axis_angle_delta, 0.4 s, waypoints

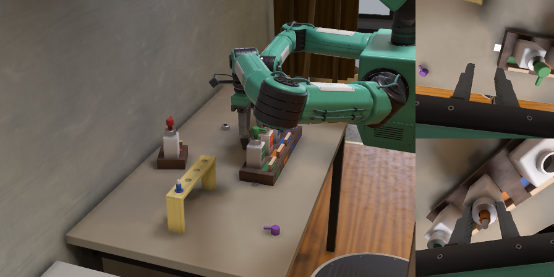R 448 86 134, 0 0 -100, -43 -90 0, 34. L 436 295 215, 0 0 -100, 6 -100 0, 30. Base. Camera -104 1645 867, 40 -81 -43, -90 -43 -3

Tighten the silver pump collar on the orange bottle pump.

right position: 0.0 -0.1 -0.1; rotation: 0.00 0.00 -1.00 52.6; gripper: 2.5
left position: 0.0 0.0 0.0
base: 0.0 0.0 0.0
